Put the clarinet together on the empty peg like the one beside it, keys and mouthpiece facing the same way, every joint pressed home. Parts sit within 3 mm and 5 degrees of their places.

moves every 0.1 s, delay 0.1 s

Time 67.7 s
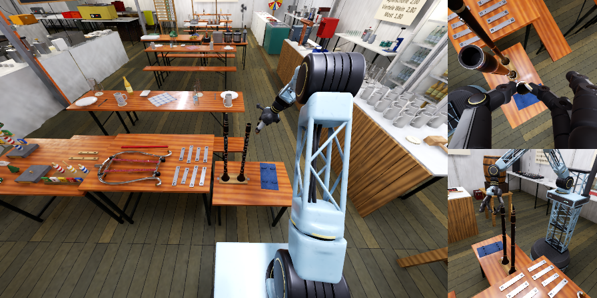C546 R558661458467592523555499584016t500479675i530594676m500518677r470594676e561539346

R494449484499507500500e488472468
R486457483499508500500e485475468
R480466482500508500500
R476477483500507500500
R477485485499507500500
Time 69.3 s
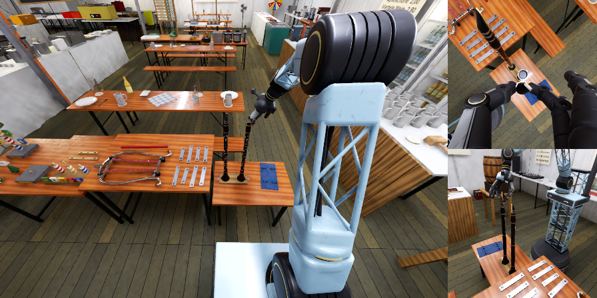C546 R545636445472592528570499572018t500478675i530592677m500519678r470592677e550520322

R492501509501503500500
R490502512501504500500
R491504510501504500500
R493506507
R497506504
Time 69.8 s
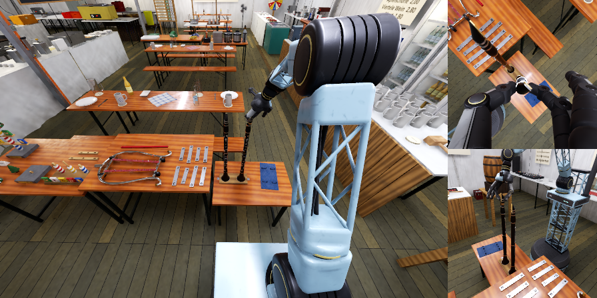C546 R541637449474591531574499568018t500478675i530593677m500519678r470593677e547522325

R500506502501501501500i500501499r500501499
R500505500
R500504499
Rt500515494m500475489
Rt500518492i500501500m500470486r500501500
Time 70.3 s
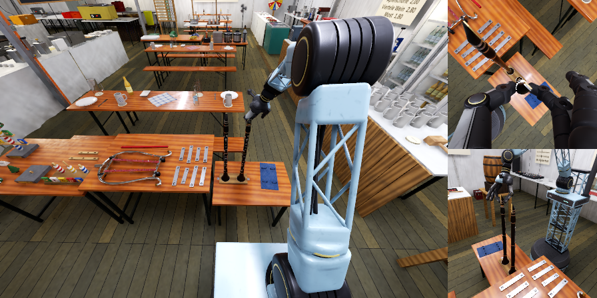C546 R540639451473591532575499567018t500478675i530594676m500519678r470594676e547523326

Rt500522491m500466483
Rt500524489m500462479
Rt500529486m500456474
R501500500t500530485m500454472
R501498499
R501498499t500528487i500499500m500456474r500499501
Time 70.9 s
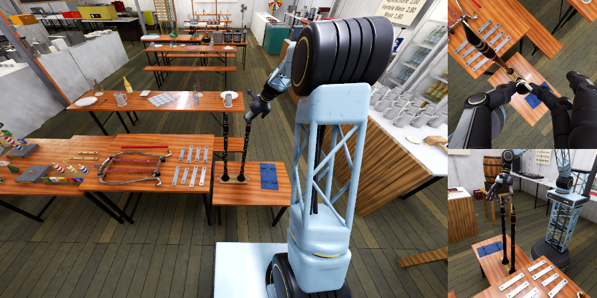C546 R540640451473591532575499566016t500479675i530595676m500519677r470595676e547523326

R501499499t500523490i500496502m500462480r500496502
R501502499t500518493i500493503m500470486r500493503
R501504500t500512496i500495502m500478491r500495502
Ri500499500r500499500
Rt500516494i500503499m500473488r500503499
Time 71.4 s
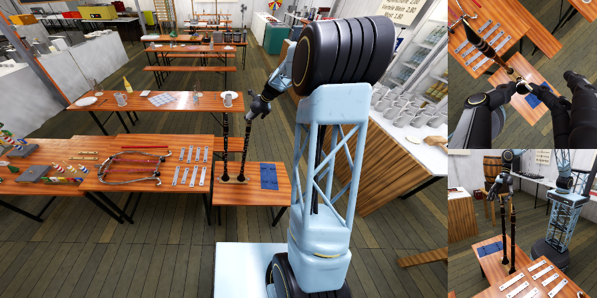C546 R540640450473591532575499567017t500478675i530589678m500519678r470590678e548523326

Rt500520492i500504498m500468484r500504498
Rt500523490i500504499m500464481
R500502500t500527487i500503499m500458476r500502499
R500500501t500530485m500454472
R500498502
R499498502t500528486m500456473
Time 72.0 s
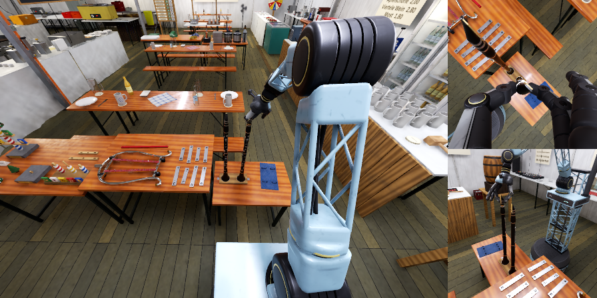C546 R540639450473591532575499567016t500479675i530594677m500519677r470594677e548523326

R499499502t500523490i500497501m500463480r500497501
R499502501t500518493i500495502m500470486r500494502
R500504501t500512496m500478491r500495502
Ri500499500r500499500
Rt500516494i500502499m500473488r500503499
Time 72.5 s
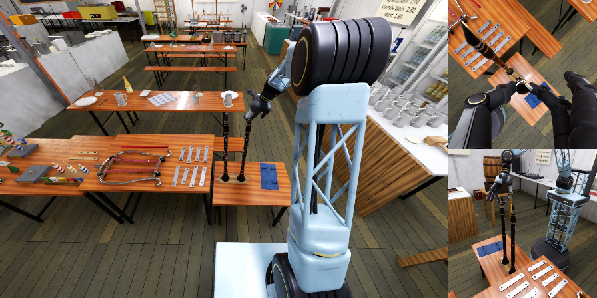C546 R540640451473591532575499567017t500478675i530590678m500519678r470589678e547523327

Rt500520492i500503498m500468484r500504498
Rt500523490i500503499m500464481r500504499
Rt500527487m500458475
R500500499t500530485m500454472
R499498498i500501500
R498498498t500528487m500456474
R498499497t500523490i500497501m500462480r500497501
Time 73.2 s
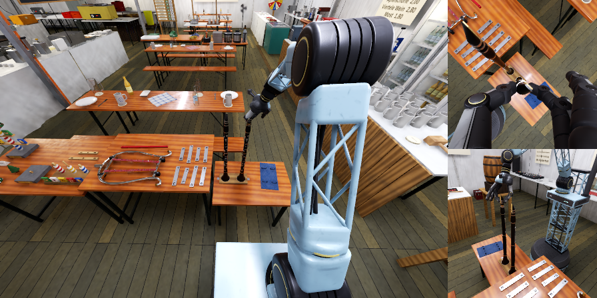C546 R540639451473591532575499567016t500479674i530594677m500519677r470594677e547523326

R498502498t500518493i500495502m500470486r500494502
R499503499t500512496m500478491r500495502
R500503500i500499500r500499500
Rt500516494i500502499m500473488r500503499
Rt500520492m500468484r500504498
Rt500523490i500503499m500464481
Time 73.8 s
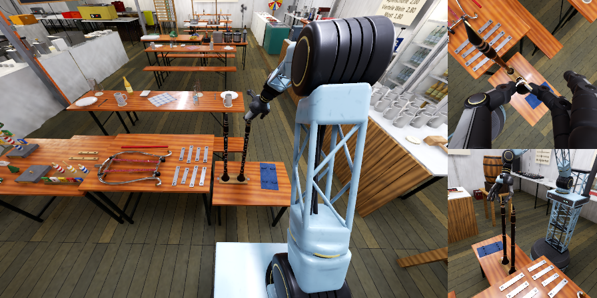C546 R539640450473591532575499567017t500478675i530591678m500519678r470591678e547522326

Rt500527487m500458475r500503499
R502500501t500530485i500502499m500454472
R503498502
R504498502t500528487m500456474r500499500
R504499502t500523490i500497501m500463480r500496501
R503502501t500518493i500493503m500470486r500493503
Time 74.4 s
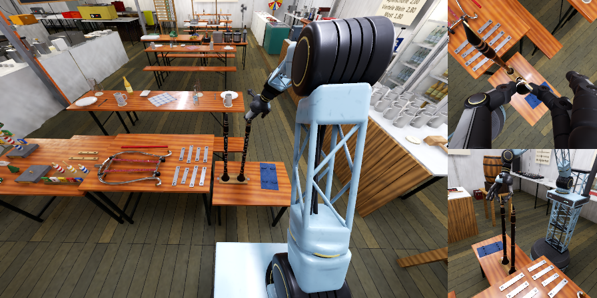C546 R540639451473591532575499567016t500479675i530594676m500518677r470594676e547523326

R501504500t500512496i500495502m500478491r500496502
Ri500499500r500500501
R500503500t500516494i500503499m500473487r500503499
Rt500520492i500504498m500468484r500504498
Rt500523490i500504499m500464481
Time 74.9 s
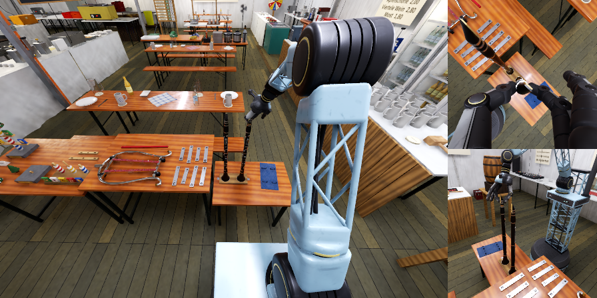C546 R541640451473591532575499567017t500478675i530590678m500519678r470591678e548523326

Rt500526488m500460477
Rt500530485m500454472
R498500500r500501500
R497498501
R496498501t500528487m500456474
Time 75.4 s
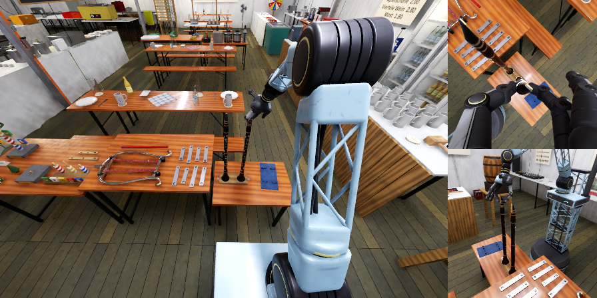C546 R541640451473591532575499566016t500479674i530594677m500518677r470594677e548523326

R497500501t500523490i500498501m500462480r500497501
R498502501t500517493i500496502m500470485r500495502
R499503500t500512496i500497501m500478491
R499503500t500514495i500499500m500475489r500499500
R500503500t500518493i500501499m500470486r500502499
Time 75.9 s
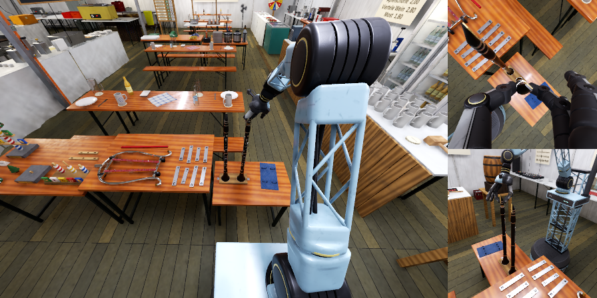C546 R539640451473591532575499567017t500479675i530591678m500519677r470591678e547523327

Rt500521491i500502499m500466482
Rt500524489i500503499m500462479r500503499
Rt500529486i500502499m500456473
R501500499t500530485m500454471r500502499
R503498498m500454472
R504498497t500528487m500456474
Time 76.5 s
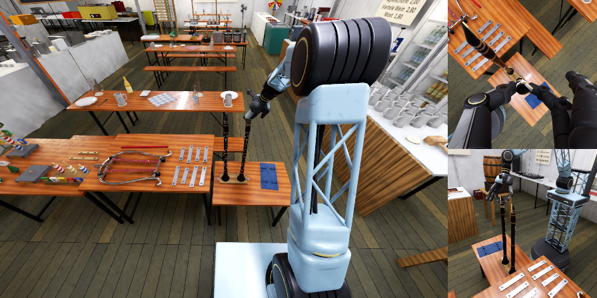C546 R540640451473591532575499567016t500479674i530594677m500518677r470594677e547523326

R504500497t500523490i500497501m500463480r500497501
R503502498t500517493i500493502m500470485r500493503
R501504499t500512496i500495502m500478491r500495502
Rt500514495i500500501m500475489r500499500
Rt500518493i500504499m500470486r500503499
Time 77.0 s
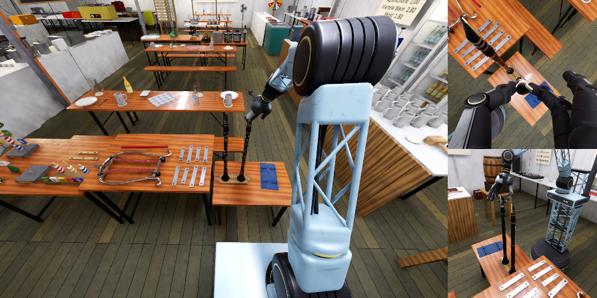C546 R541640450473591532575499567017t500478675i530589678m500519677r470589678e548522326

Rt500521491i500504498m500466482r500504498
Rt500524489m500462479r500504499
Rt500530485i500503499m500454471r500503499
R499502500t500538478m500444458
R498502501t500539478m500443457
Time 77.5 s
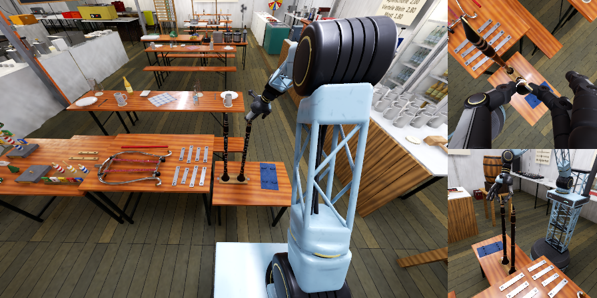C546 R541640450473591532575499567016t500479674i530594676m500518677r470594677e548522326

R496502501t500539478
R496502501
R497504501
R499505501
R500507500
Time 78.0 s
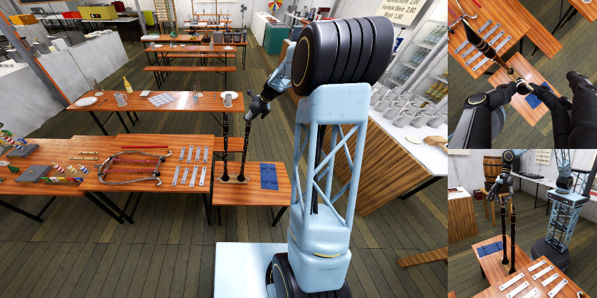C546 R540640450473591532575498567015t500480674i530595676m500519677r470594677e547523326

R500508500
R500509501
R500509501
R500512501
R499514501t500537479m500442456
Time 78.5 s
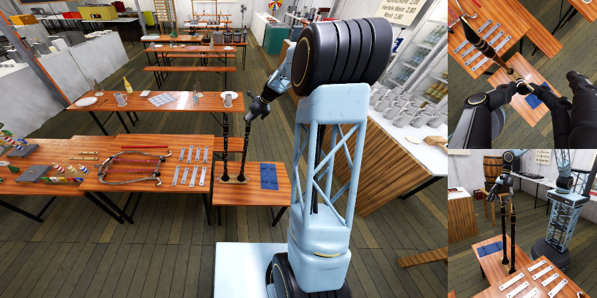C546 R540641451473591533575498567015t500480674i530595676m500519677r470594677e548523327

R499516500t500538478m500442457
R499518500
R499519501
R500501502499500500500
hold
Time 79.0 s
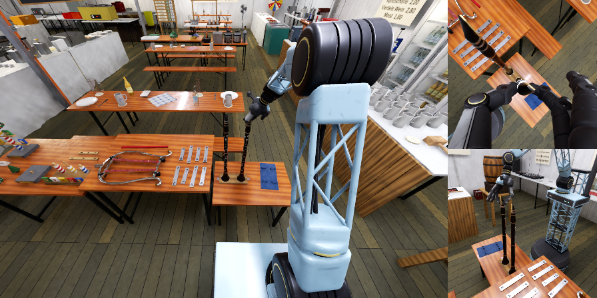C545 R540642451473590533575498566015t500481673i530595676m500519677r470594677e548523328

hold
hold
R499502500
hold
R499502500499500499500
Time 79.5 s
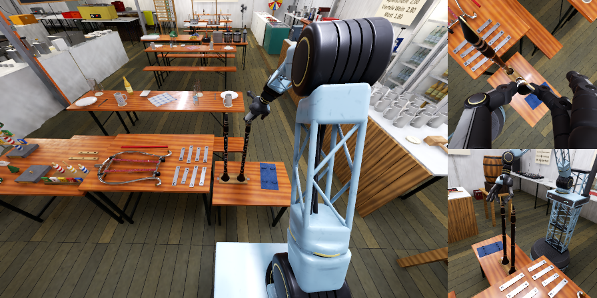C546 R540642450473591533575498567015t500481673i530595676m500519677r470594677e548523326

R499504500499501499500
R499506500500502498500
R499506499500504497500
R498507499500506496500
R497507500501507496500
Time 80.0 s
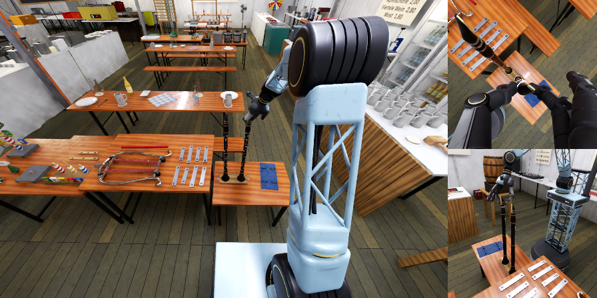C546 R539642450477592533577496564015t500481673i530595676m500519677r470594677e545523326

R498506499501506496500
R499506500500504497500
R499506501500503498500
hold
hold
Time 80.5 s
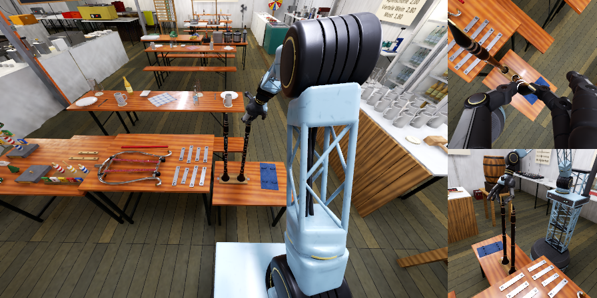C546 R539642450485592536582491557015t500481673i530595676m500519677r470594677e541522324

hold
R500507501
R500509501499501500500
R500511502499502500500
R500513502
R500515501
R500517501
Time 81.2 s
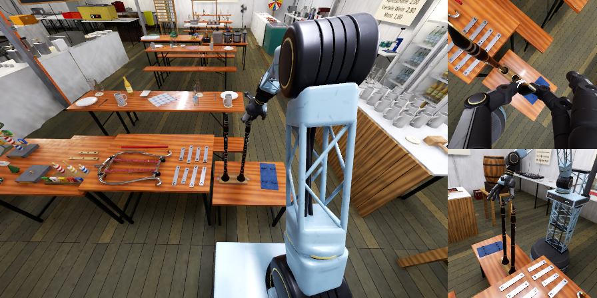C546 R539642451485592537583491556015t500481673i530595676m500519677r470594677e540522325

R500516500
R499518501
R499521501
R500523501
R500525501
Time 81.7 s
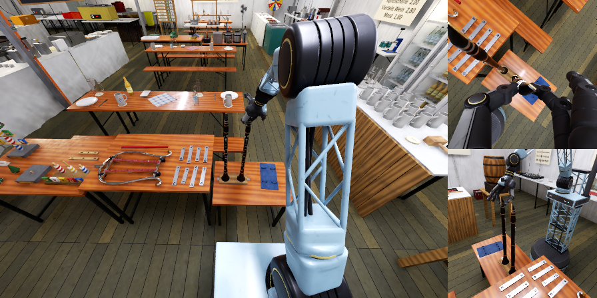C545 R539643451486592538583490555015t500482672i530595677m500520677r470594677e540522325

R500527501
R500502502499500500500t500535481
hold
hold
hold
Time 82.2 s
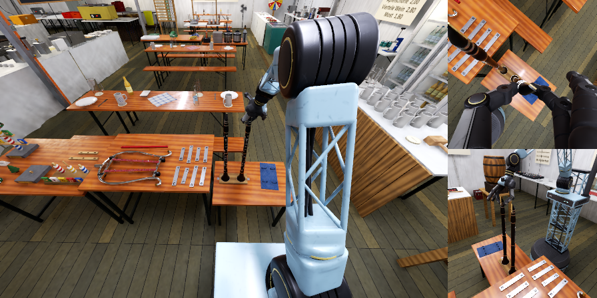C546 R539643451486592538583490555015t500482672i530595677m500521677r470594677e540522324

hold
hold
hold
R499503498499500500500t500526487m500454474
R498502497t500508497m500485495
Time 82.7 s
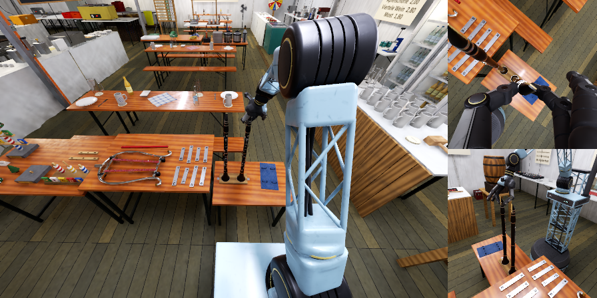C546 R539643451486592537583490555015t500482672i530595677m500521677r470594677e540522324

Rt500499500m500499500
Rm500499500
R499502500t500499500m500499500
Rm500499500
Rt500497500m500502499
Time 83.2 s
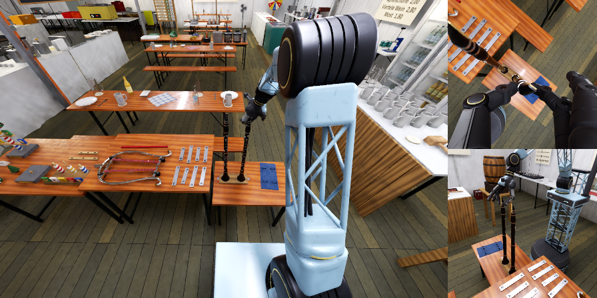C546 R538643450486592537583491555020t500480673i530595677m500523678r470594677e540522324

Rt500498500i500504498m500501499r500504498
R501498499t500493501i500508496m500505499r500509496
R501495497t500489502i500517490m500508500r500517491
R502490495t500485503i500519488m500511501r500518489
R503486493t500484502i500516489m500512501r500515490
R505481489499501500500t500485501i500513490m500512500r500513490
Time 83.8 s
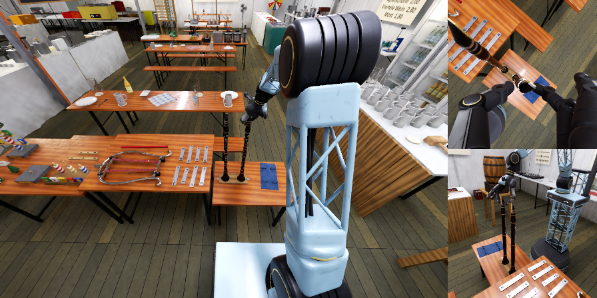C546 R539641449486592537583491555038t500469674i530610668m500531677r470610669e540521322

R507476486t500487500i500509493m500511500r500510492
R510474482498502501500t500492500i500506495
R513474478497504502500r500503497
R513476477496505503500i500501499r500501499
R512479477495505503500
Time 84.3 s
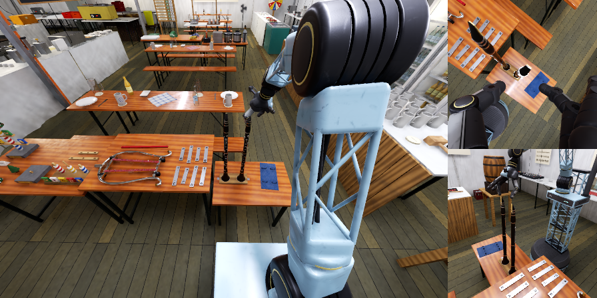C546 R543630441486593535585493553068t500453675i530624658m500545678r470624658e542515312

R512484480495504502500
R510489484496503502500
R507492488497503502500
R505495492
R502498496
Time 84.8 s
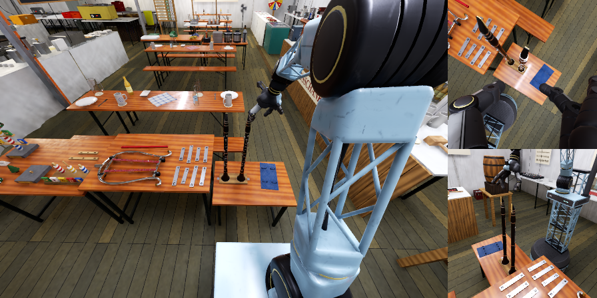C546 R548622431484594530589500546069t500453675i530624657m500545678r470625657e545512304

R501500499499500500500
R500500500
hold
hold
hold
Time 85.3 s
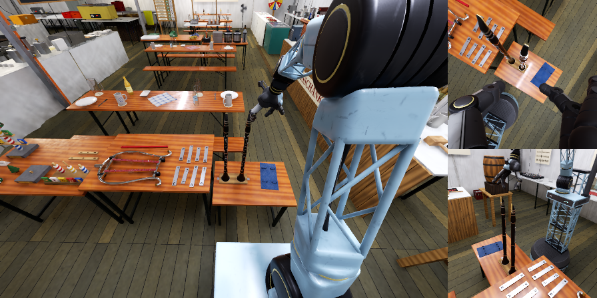C546 R549621430484594529589501546069t500453675i530624657m500545678r470625657e545512303

R498503498501501501500
R495508494503502501500
R491514490506503502500
R486519486508504503500
R483526483510505504500
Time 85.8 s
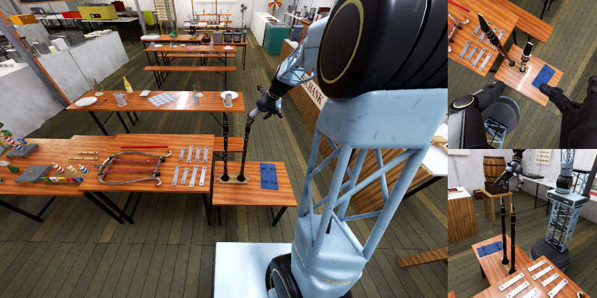C546 R546625427483592535590501543069t500453675i530624657m500545678r470625657e545510300

R482531481511506504500
R486530484510505504500
R490525488508504503500
R492522491506503503500
R492520491506503502500
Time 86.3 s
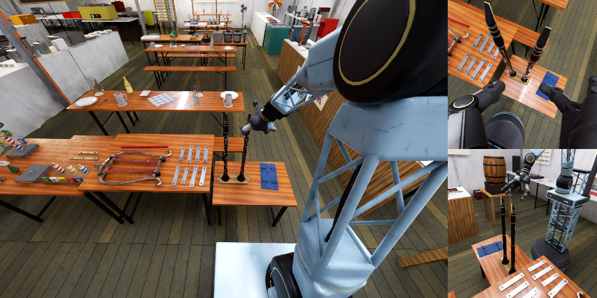C546 R539639420481584551594500535069t500453675i530624657m500545678r470625657e547508294

R494515493505503502500
R497510496
R498508498501501501500
R498508498502500501500
R497507498502501501500
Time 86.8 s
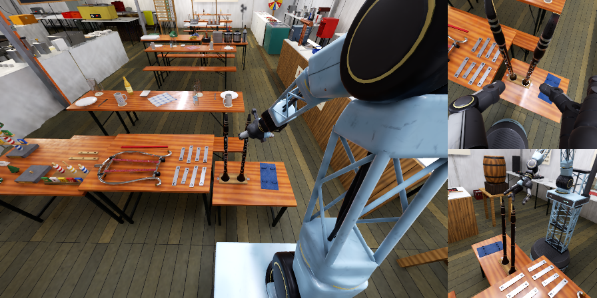C546 R536646417481580557595500532069t500453675i530624657m500545678r470625657e550509295

R499507498502501501500
R498507498e510501504
R498508497501501501500
R498507497502501501500
R497507497e499501504
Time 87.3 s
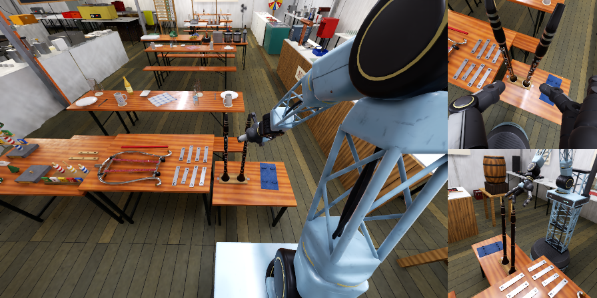C546 R535650416481578559595501530069t500453675i530624657m500545678r470625657e555509297

R497507498502501500500e498501505
R498510497502501501500e493502506
R498513496503501501500e487503508
R496513496503502501500
R496512497503502501500
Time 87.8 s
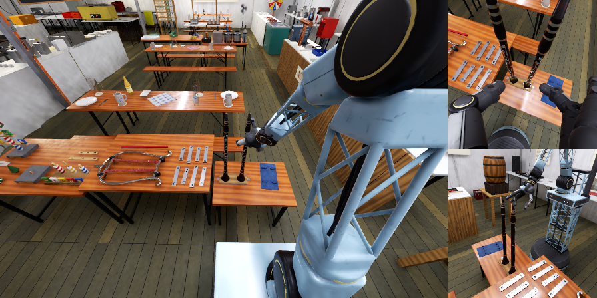C546 R534655415481576563596500529069t500453675i530624657m500545678r470625657e552510300

R497511497503502501500
R499509498503501501500
R499505498
R500502499
hold
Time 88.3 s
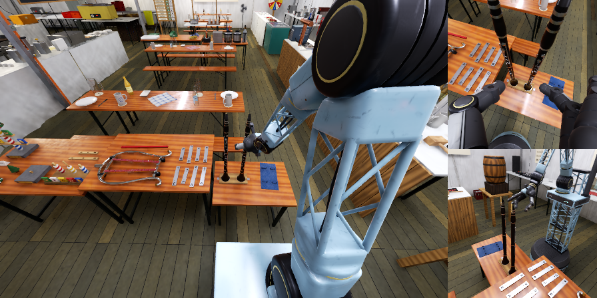C546 R533659413481573566596501527069t500453675i530624657m500545678r470625657e546512304

hold
hold
hold
hold
hold
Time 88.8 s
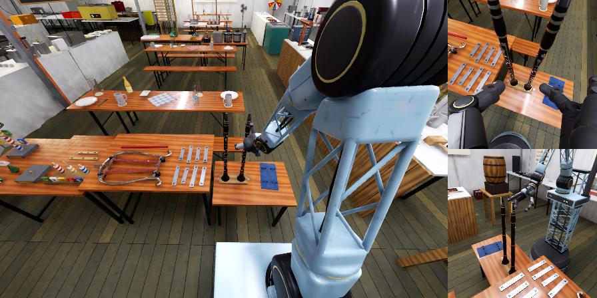C546 R533659414481573566596501527069t500453675i530624657m500545678r470625657e546512304

hold
hold
hold
hold
hold
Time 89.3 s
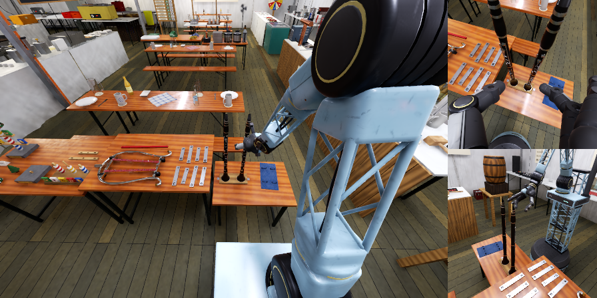C546 R533659414481573566596501527069t500453675i530624657m500545678r470625657e546512304

done
